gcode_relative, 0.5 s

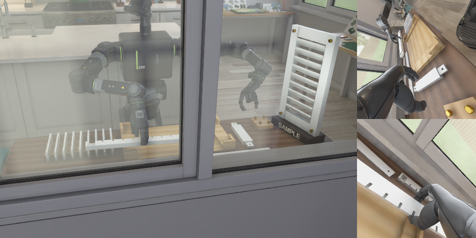R 606 -138 884, 0 -3 -100, 100 -6 0, 37, tips 15 21 124, 23 73 125, 6 73 125, -10 43 56, -22 42 51. L 461 459 910, 42 5 -91, -12 99 0, 61, tips 15 -9 124, 24 -85 126, 6 -85 125, -10 -40 66, -22 -39 60. Base. Camera 1927 -368 1653, -86 26 -45, 28 96 1

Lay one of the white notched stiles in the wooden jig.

T1 G91 G1 X-15.2 Y118.9 Z1.7 A-0.1 B0.1 C-0.1 S22.0
T2 G91 G1 X0.0 Y0.0 Z0.0 A0.0 B0.0 C0.0 S61.2
